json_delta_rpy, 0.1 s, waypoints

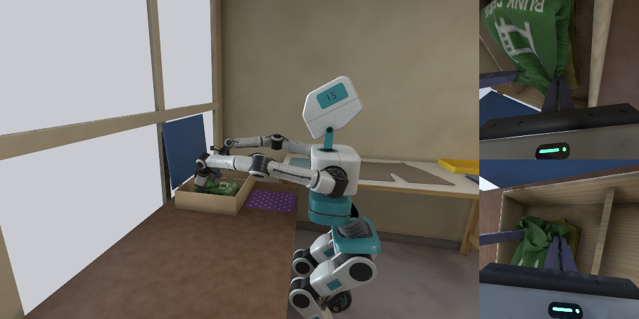R 702 -68 81, 27 49 -83, 1 -86 -51, 5. L 703 70 81, 27 -49 -83, 2 86 -51, 5. Base. Camera 173 1303 631, 24 -93 -27, -97 -25 0

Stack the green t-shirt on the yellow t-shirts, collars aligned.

{"right": {"position": {"x": 0.5, "y": -1.9, "z": -2.0}, "rotation": {"roll": -0.4, "pitch": 0.0, "yaw": 0.0}, "grip": 0.06}, "left": {"position": {"x": 1.4, "y": 2.4, "z": -2.0}, "rotation": {"roll": 0.4, "pitch": 0.0, "yaw": 0.2}, "grip": 0.06}, "base": {"forward": -0.2, "left": 0.1, "turn_left": 0.0}}
